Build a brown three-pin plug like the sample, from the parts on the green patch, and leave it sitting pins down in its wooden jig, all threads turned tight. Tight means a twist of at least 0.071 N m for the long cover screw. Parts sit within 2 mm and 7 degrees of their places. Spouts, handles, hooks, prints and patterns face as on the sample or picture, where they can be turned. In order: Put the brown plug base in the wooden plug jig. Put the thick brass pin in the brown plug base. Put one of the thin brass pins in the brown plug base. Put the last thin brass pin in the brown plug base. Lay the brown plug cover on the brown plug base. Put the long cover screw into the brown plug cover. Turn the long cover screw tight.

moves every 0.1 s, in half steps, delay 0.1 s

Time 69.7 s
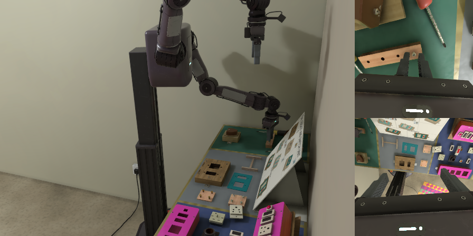C522 R570565554500600500485500401110e496497538 L618701650500600500437500423018e534625673

hold
hold
L497498504
L497498505
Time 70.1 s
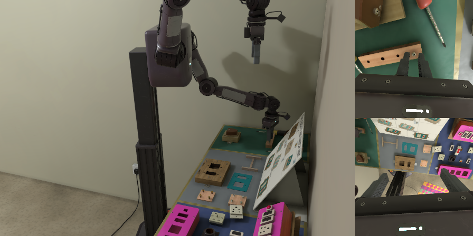C522 R570564554500600500485500401110e496497538 L617701650500600500437500423018e534625673

hold
hold
hold
L498508502
L498516502
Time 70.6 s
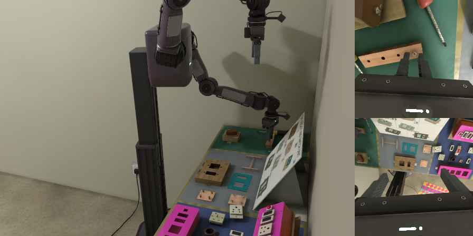C522 R570565554500600500485500401110e496497538 L617701650500600500437500423018e534625673

L498516502
L498510502498500500482
L498504502
hold
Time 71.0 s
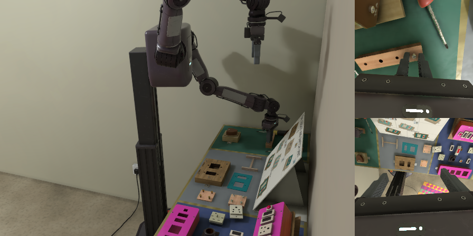C522 R570565554500600500485500401110e496497538 L617704650500600500437500423018e534624672

hold
hold
hold
hold
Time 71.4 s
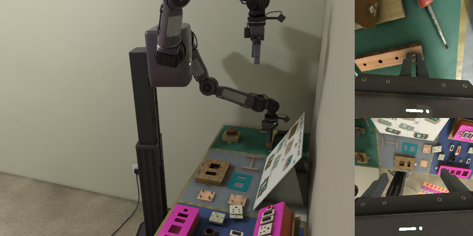C522 R570564554500600500485500401110e496497538 L617705650500600500437500423008e534624672

L499486504
L497472504
L495458503500496500500
L491448506502488500500
